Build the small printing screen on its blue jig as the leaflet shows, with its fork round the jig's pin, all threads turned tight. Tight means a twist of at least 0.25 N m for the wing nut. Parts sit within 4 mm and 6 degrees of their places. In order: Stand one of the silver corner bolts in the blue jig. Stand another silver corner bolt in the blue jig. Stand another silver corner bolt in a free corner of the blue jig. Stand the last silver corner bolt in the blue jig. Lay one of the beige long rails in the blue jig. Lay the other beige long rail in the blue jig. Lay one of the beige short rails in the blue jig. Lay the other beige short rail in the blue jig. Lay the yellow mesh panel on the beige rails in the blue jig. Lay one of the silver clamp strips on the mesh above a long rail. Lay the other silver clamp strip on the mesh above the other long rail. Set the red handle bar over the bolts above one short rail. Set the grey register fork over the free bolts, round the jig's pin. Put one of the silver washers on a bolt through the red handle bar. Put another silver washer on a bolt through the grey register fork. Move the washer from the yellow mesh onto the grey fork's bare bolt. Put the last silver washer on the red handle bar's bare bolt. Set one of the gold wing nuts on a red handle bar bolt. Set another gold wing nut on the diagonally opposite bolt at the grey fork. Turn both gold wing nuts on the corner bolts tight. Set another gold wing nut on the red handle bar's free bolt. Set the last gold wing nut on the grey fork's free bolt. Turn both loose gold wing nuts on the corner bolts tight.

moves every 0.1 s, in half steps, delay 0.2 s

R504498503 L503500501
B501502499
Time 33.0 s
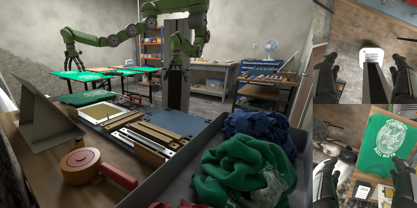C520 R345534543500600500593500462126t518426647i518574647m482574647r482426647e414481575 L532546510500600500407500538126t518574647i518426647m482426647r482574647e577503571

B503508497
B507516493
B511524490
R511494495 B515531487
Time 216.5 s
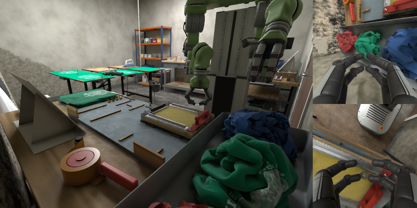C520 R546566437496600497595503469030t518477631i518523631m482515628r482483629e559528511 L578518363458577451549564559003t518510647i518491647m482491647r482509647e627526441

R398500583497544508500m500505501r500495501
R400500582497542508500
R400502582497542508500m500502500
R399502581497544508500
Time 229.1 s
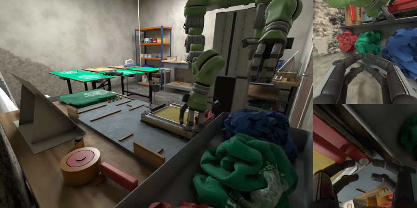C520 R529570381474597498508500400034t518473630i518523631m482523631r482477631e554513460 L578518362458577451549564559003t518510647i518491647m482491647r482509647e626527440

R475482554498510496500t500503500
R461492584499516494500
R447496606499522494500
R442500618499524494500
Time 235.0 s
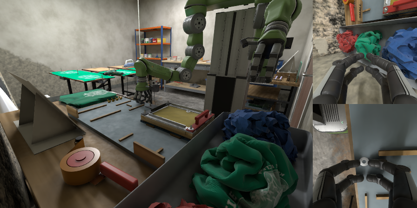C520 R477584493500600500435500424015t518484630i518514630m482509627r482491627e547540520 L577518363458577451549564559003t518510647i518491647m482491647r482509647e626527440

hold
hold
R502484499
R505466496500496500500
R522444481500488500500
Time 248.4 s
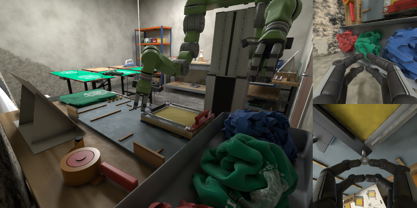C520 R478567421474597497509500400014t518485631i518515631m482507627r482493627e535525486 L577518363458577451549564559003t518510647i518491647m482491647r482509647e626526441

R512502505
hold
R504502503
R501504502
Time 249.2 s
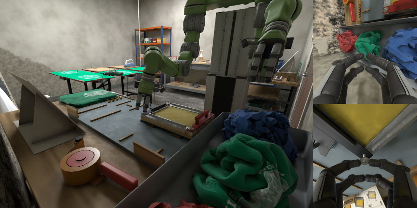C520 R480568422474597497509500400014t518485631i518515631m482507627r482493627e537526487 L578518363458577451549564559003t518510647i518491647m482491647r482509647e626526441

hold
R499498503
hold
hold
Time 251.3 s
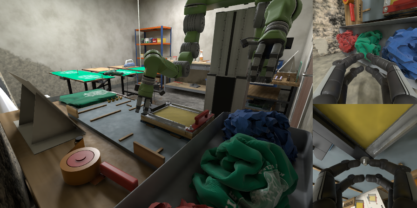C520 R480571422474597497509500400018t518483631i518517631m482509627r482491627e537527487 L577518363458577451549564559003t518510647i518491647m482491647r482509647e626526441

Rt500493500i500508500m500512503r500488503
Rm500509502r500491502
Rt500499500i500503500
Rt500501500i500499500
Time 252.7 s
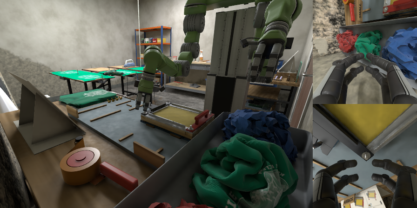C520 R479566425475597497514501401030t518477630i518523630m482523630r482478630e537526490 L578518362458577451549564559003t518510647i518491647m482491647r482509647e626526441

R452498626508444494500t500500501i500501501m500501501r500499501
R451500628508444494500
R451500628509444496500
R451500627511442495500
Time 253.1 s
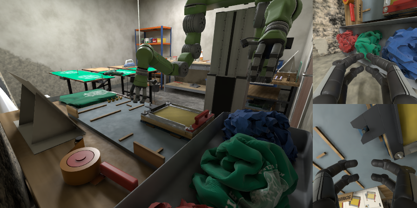C520 R470565448480598493548503412028t518478630i518522630m482522630r482478630e536529504 L577518363458577451549564558003t518510647i518491647m482491647r482509647e626526441

R451498627511442495500
R451500627511442495500
R451500627511442495500
R451500627511442495500
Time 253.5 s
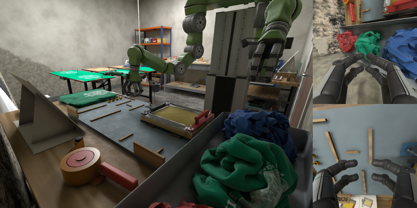C520 R460565475488599492580505441029t518478631i518522631m482523631r482478630e533527513 L577518363458577451549564559003t518510647i518491647m482491647r482509647e626526441

R451498627509442496500
R452498626509442496500
R452498621509444496500
R456502611509450496500
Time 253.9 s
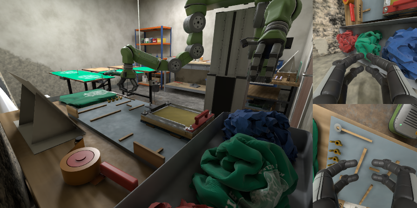C520 R449565502495600494598504480029t518478631i518522631m482523631r482477630e525521520 L577518363458577451549564558003t518510647i518491647m482491647r482509647e626526441

R466522590510458497500e465478524
R475542568508468498500
R486552540504480500500
R494552521
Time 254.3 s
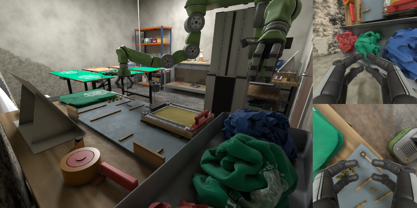C520 R441568524500600499599500515029t518478631i518522631m482523631r482477630e517517526 L577518363458577451550564558003t518510647i518491647m482491647r482509647e627526441

R499538507501498502500
R501522502
hold
R504500498
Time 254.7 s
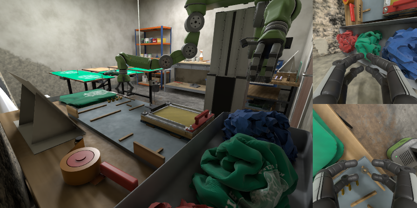C520 R439578529501600499598500521029t518478631i518522631m482523631r482477630e516519527 L577518363458577451550564558003t518510647i518491647m482491647r482509647e627526441

hold
hold
hold
hold
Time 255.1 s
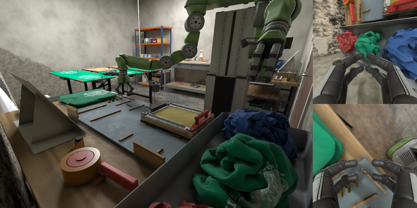C520 R439579528500600500598500521029t518478631i518522631m482523631r482477630e517519527 L577518363458577451550564558003t518510647i518491647m482491647r482509647e627526441

hold
R504498498
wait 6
R502506499500498500500e499512498 Le496508491
R502516499t500503500i500497500m500497500r500503500
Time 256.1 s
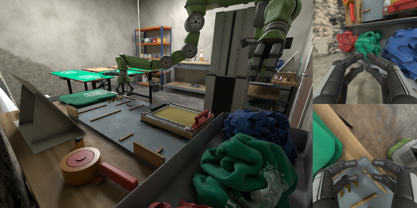C520 R440579528500600500598500521029t518478631i518522631m482523631r482477630e517519526 L577518363458577451550564558003t518510647i518491647m482491647r482509647e627526441

R502518499503498501500t500509500i500492500m500492500r500508500
R502510499t500501500i500499500m500499500r500501500
R503506501500500500500t500502498i500496498m500496498r500504498
Rt500501500i500496500m500496500r500504500
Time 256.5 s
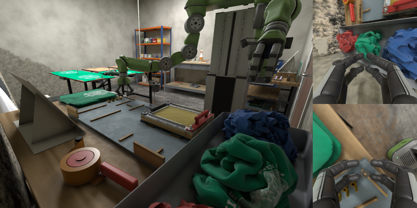C520 R440582528500600501598500522018t518483631i518518631m482518631r482482631e517522526 L577518363458577451550564558003t518510647i518491647m482491647r482509647e626527440

hold
Rt500503501i500496501m500496501r500504501
Rt500504500i500497500m500501500r500499500
Rt500504500
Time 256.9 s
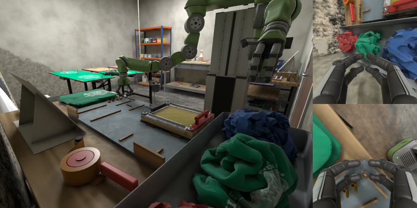C520 R440582528500600500598500522013t518484631i518514631m482516631r482484631e517522526 L577518363458577451550564558003t518510647i518491647m482491647r482509647e626527440

Rt500500499i500498499m500496498r500504498
Rt500500498i500496497m500493497r500507497
hold
Rr500506498
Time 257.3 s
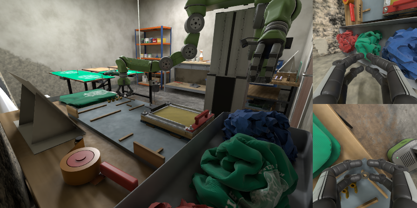C520 R440583528500600500598500522008t518487630i518511629m482516630r482484630e517522526 L577518363458577451550564558003t518510647i518491647m482491647r482509647e626527440

Ri500499500
Rm500494498
hold
hold
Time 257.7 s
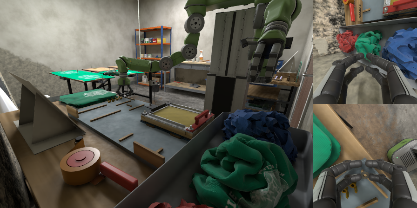C520 R440583528500600500598500522005t518487629i518509628m482516630r482484630e517522526 L577518363458577451550564558003t518510647i518491647m482491647r482509647e626527440

R504482498
R507464496
R523442482
R547430464500502500500
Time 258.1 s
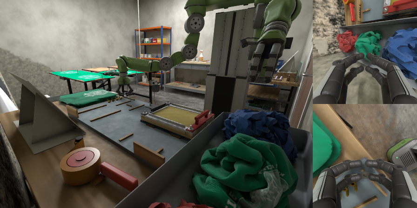C520 R440579528500600500598500522005t518487629i518508628m482515631r482484631e517521526 L577518363458577451550564558003t518510647i518491647m482491647r482509647e626527440

R571426441500504500500
R590434425500506500500
R599458416499506498500
R601482415499506498500
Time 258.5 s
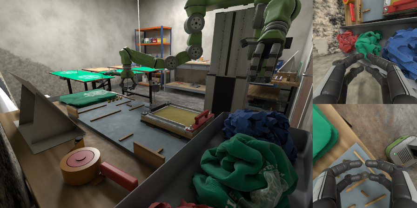C520 R453565516499600501598501519005t518487629i518508628m482515631r482484631e529520522 L577518363458577451550564558003t518510647i518491647m482491647r482509647e626527440

R601494415499506498500
R599498416498506496500
R599500416498506496500e563498501 Le500502500
R601502415499506498500e558498505
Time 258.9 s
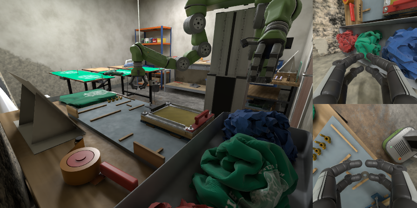C520 R474562498499600500599501515005t518487629i518508628m482515631r482484631e545522520 L577518363458577451550564559003t518510647i518491647m482491647r482509647e626527440

R604502416499506498500e548500508
R602500417499506498500
R601500415499506498500
R601502415498506496500e515502504 Le500502500
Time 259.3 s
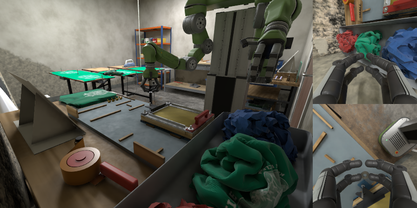C520 R495562480498600501599502510005t518487629i518508628m482515631r482484631e556522522 L577518363458577451549564559003t518510647i518491647m482491647r482509647e626527440

R600500418498506496500
R602500417499506498500
R603500414499506498500
R601500415497506499500
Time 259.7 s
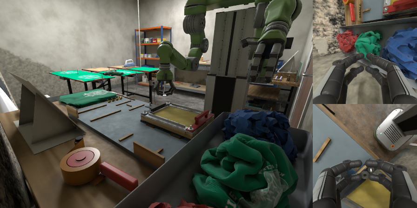C520 R517562461499600501600501506005t518487629i518508628m482515631r482484631e558523521 L577518363458577451549564559003t518510647i518491647m482491647r482509647e626527440

R599498416496506497500
R601500415498506496500
R601500415499506498500
R600498418499506498500
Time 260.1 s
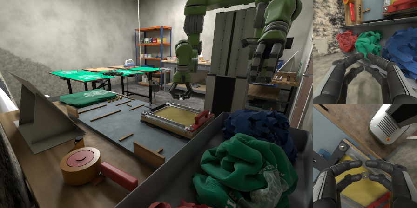C520 R538562443499600501600501502005t518487629i518508628m482515631r482484631e558525512 L577518363458577451549564559003t518510647i518491647m482491647r482509647e626527440

R594498423497506499500
R586500429
R568506444496504497500
R550512460
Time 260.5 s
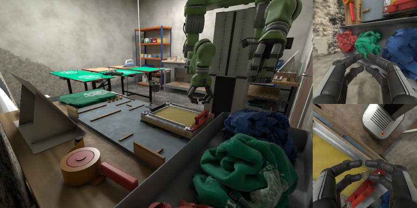C520 R557563426499600501600501498005t518487629i518508628m482515631r482484631e560525498 L578518362458577451549564559003t518510647i518491647m482491647r482509647e626527440

R530518479499502498500
R515522490
R504516498
R501508502
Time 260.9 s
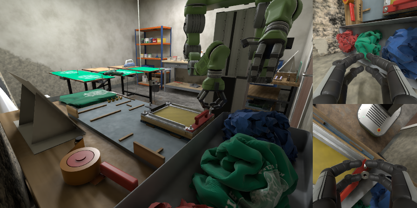C520 R565567420500600501600501496005t518487629i518508628m482515631r482484631e562527492 L578518362458577451549564559003t518510647i518491647m482491647r482509647e626527440

hold
hold
hold
hold
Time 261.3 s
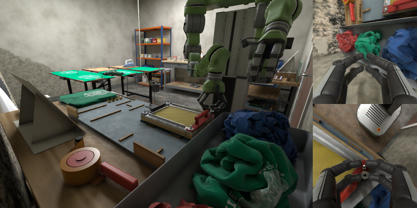C520 R565568420500600501600500496005t518487629i518508628m482515631r482484631e562528493 L578518362458577451549564559003t518510647i518491647m482491647r482509647e626527440

hold
R499500503
R497500504
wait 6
R500500509
R500500513
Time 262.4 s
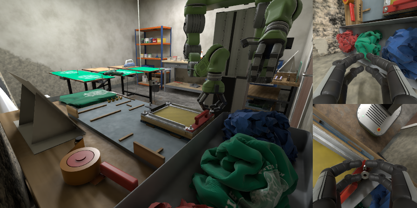C520 R565568420500600501600500496005t518487629i518508628m482515631r482484631e562528493 L578518362458577451549564559003t518510647i518491647m482491647r482509647e626527440

R499500516
R501500515
R501502511
R500504504e499496503
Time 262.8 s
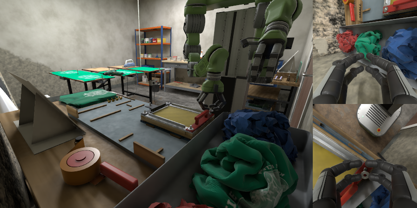C520 R565568422500600501600500496005t518487629i518508628m482515631r482484631e562529495 L578518363458577451549564559003t518510647i518491647m482491647r482509647e626527440

R499506503e498496501
R499504503e498500501
R499504503e500504500
R501504502e499504498
